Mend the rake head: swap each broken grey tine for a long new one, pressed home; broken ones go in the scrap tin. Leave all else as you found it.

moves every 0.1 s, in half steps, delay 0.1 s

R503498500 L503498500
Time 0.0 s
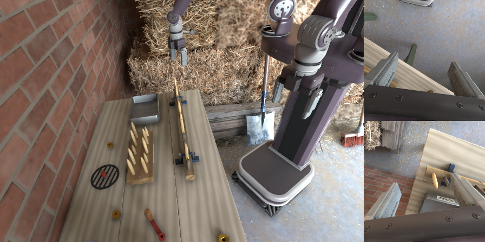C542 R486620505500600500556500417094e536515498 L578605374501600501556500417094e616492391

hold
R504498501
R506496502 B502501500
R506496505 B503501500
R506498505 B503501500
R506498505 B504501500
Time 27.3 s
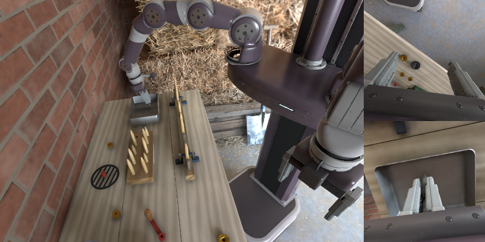C542 R442652463520598502511500401012e476545449 L557605302500600501556500417094e583488327

hold
hold
hold
R510496483499500502500
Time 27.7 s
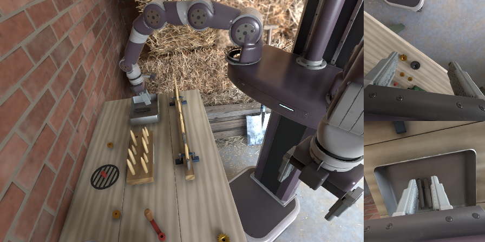C542 R442653463519598502511500401027e476545449 L557605302500600501556500417094e583488327

R521496464499500504500
R529494447500500507500
R531494433499500509500
R535494421497500510500
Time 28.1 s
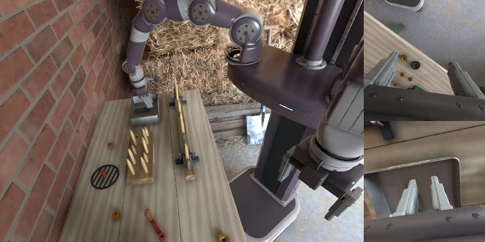C542 R446652454515599502511500401027e476540445 L557605302500600501556500417094e583488327

R536496413497500510500
R536496405498500513500
R537496398496500512500
R532496395497500510500
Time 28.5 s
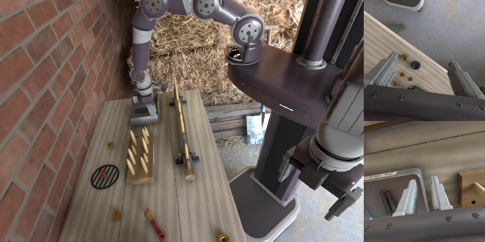C542 R452652437507600502511501401027e478532434 L557605302500600501556500417094e583488327

R527498394499500509500
R520500396498500506500
R513502401
R499504413
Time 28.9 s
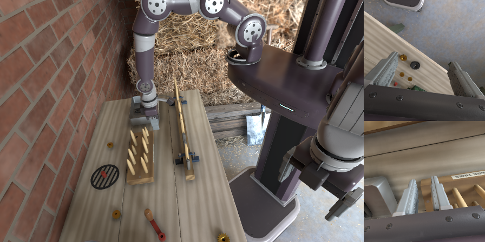C542 R458652411500600501511501401027e480529417 L558605302500600501556500417094e583488327

R485506428
R472508450
R464508471
R465506487
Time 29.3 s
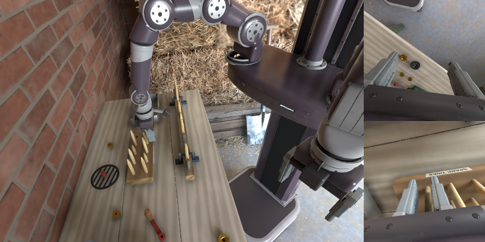C542 R453654397501600501511501401027e481533406 L558605302500600501556500417094e583488327

R472504497
R486502502499500502500
hold
R502498501
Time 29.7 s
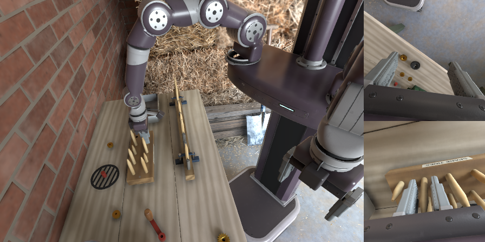C542 R448655396500600500511500401027e479537406 L557605302500600501556500417094e583488327

R500498500500500500473
R500498500
hold
hold
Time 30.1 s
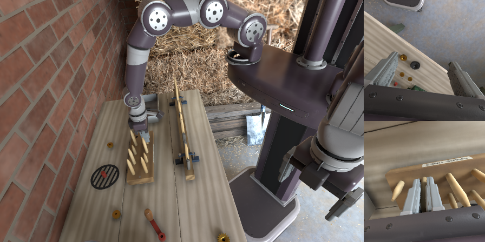C542 R448655396500600500511500401012e479537406 L558605302500600501556500417094e583488327

hold
hold
R503482500
R501466498
R503454500
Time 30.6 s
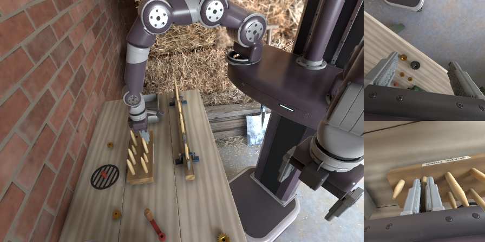C542 R448653396500600500511500401012e480535406 L557605302500600501556500417094e583488327

R505448504
R515452521
R528462543
R534474569
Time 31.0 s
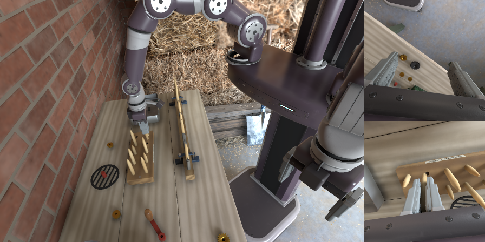C542 R451643399500600500511500401012e483526408 L558605302500600501556500417094e583488327

R536484587
R533492598
R534494603
R533494605
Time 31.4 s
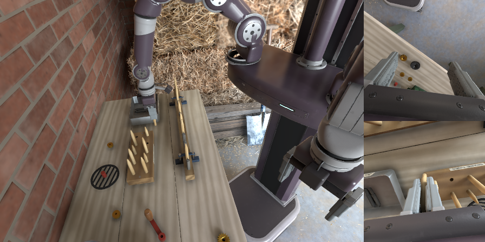C542 R458640419500600499511499401012e485519420 L558605302500600501556500417094e583488327

R532496602
R536498597
R539502592
R545506584
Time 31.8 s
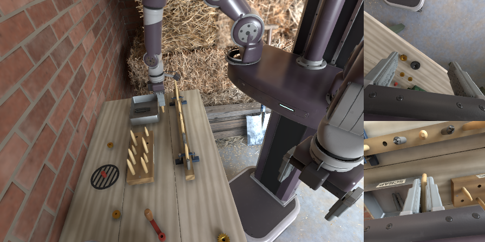C542 R466639440500600500511500401012e487516436 L557605302500600501556500417094e583488327

R548508577500500500500
R552510565
R553510550
R545508533
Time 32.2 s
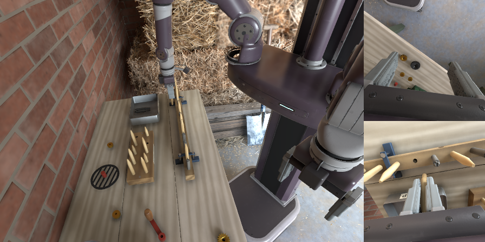C542 R477641456500600499511499401012e491517450 L557605302500600501556500417094e583488327

R533506519
R517502507
R507500500
hold
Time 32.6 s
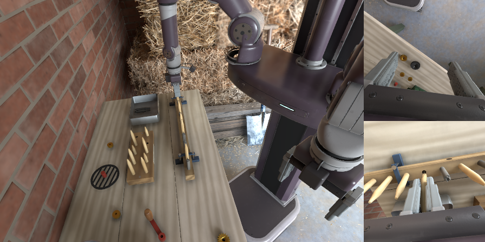C542 R483643460500600500511500401012e493517455 L558605302500600501556500417094e583488327

hold
R502508501e488508506 Le502500501
R504518501
R503520500
